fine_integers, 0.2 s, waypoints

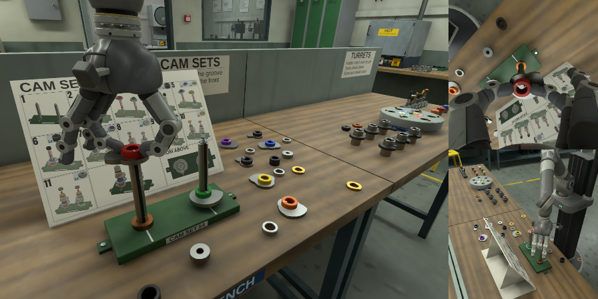R 583 372 176, 1 5 -100, 77 63 3, 28, tips 0 -29 157, 30 95 176, 0 22 159, -30 95 177. Camera 206 516 362, 65 -63 -43, -68 -73 3
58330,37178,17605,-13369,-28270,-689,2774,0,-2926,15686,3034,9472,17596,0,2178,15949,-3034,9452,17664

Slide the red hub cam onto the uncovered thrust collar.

58283,37179,16841,-13369,-28275,-706,1301,0,-1585,15117,3034,9440,17591,0,-22,14773,-3034,9520,17619
